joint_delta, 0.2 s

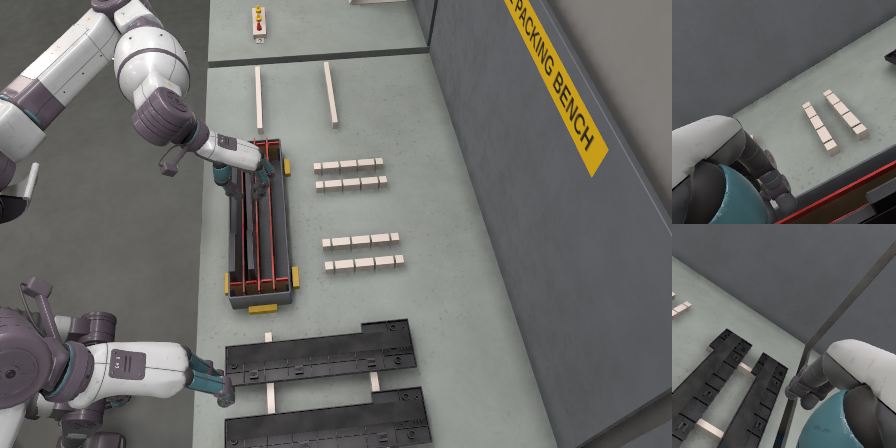R joints 152 76 -70 126 -88 98 -130, 559 -332 301, 0 0 -100, 100 0 0, 119, tips 21 -14 152, 30 130 154, 6 130 155. L joints 142 56 -87 132 68 -87 80, 648 149 131, 5 -2 -100, -100 -7 -5, 21, tips 21 -38 153, 30 -79 154, 5 -79 154. Torso joints 257. Base. Camera 759 -589 1048, 6 57 -82, 99 -11 0

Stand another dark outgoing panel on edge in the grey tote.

R500501500500500499499500t500500500 L513471511474531468519514t500508500i500492500m500492500 B500500500
